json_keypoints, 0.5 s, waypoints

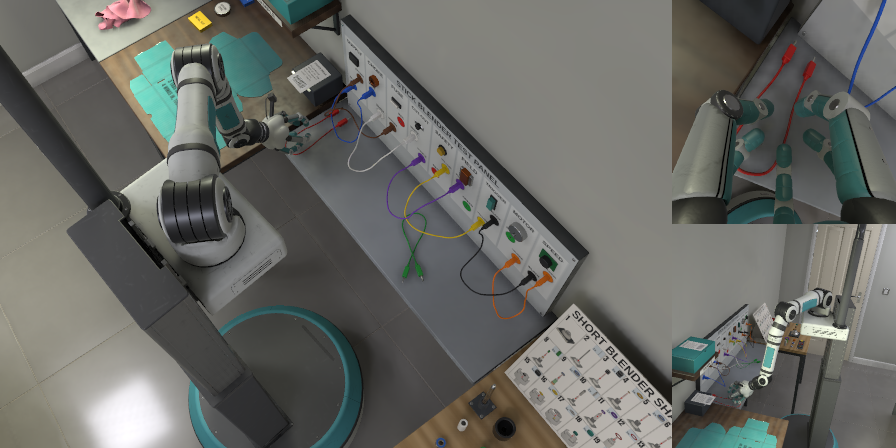R 521 361 58, 75 -9 -66, -31 -92 -23, 44, tips 0 -30 147, 29 -9 147, 17 24 146, -18 24 147, -29 -10 147. Base. Camera -69 -649 1692, 25 38 -89, 75 -66 -7
{"arm": {"points": [430.7, 371.4, 137.0, 530.6, 390.2, 65.7, 510.8, 331.2, 51.0], "thumb": [0.0, -30.2, 146.7], "index": [29.2, -9.4, 146.7], "middle": [17.3, 24.1, 146.4], "ring": [-17.7, 24.5, 146.7], "little": [-28.5, -9.7, 146.6]}, "base": [0.0, 0.0, 0.000]}

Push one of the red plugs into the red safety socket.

{"arm": {"points": [510.2, 363.3, 122.5, 610.0, 379.7, 50.3, 588.5, 320.5, 36.0], "thumb": [0.0, -30.1, 146.1], "index": [29.0, -9.5, 146.8], "middle": [17.4, 24.4, 146.5], "ring": [-17.9, 24.8, 146.7], "little": [-28.8, -9.6, 146.6]}, "base": [0.1, 0.2, 0.000]}
